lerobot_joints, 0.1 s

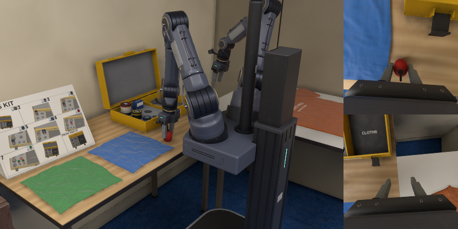R joints 54 5 29 120 -24 37 -12, 364 -375 182, 23 0 -97, 2 -100 0, 55. L joints -39 46 -22 132 -34 8 57, 322 100 38, 9 0 -100, 2 -100 0, 40. Torso joints 504. Base. Camera -681 1276 778, 59 -71 -38, -77 -64 0
{"right_j1.pos": 54.1, "right_j2.pos": 5.0, "right_j3.pos": 28.9, "right_j4.pos": 120.4, "right_j5.pos": -23.7, "right_j6.pos": 36.5, "right_j7.pos": -12.2, "right_grip.pos": 50, "left_j1.pos": -39.1, "left_j2.pos": 46.3, "left_j3.pos": -22.4, "left_j4.pos": 132.4, "left_j5.pos": -33.7, "left_j6.pos": 7.9, "left_j7.pos": 56.5, "left_grip.pos": 36, "t1.pos": 503.5, "forward.pos": 0.0, "left.pos": 0.0, "turn_left.pos": 0.0}

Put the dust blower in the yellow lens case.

{"right_j1.pos": 54.1, "right_j2.pos": 5.0, "right_j3.pos": 28.9, "right_j4.pos": 120.5, "right_j5.pos": -23.7, "right_j6.pos": 36.5, "right_j7.pos": -12.2, "right_grip.pos": 50, "left_j1.pos": -39.0, "left_j2.pos": 46.4, "left_j3.pos": -22.4, "left_j4.pos": 132.3, "left_j5.pos": -33.7, "left_j6.pos": 7.9, "left_j7.pos": 56.5, "left_grip.pos": 33, "t1.pos": 503.6, "forward.pos": 0.0, "left.pos": 0.0, "turn_left.pos": 0.0}
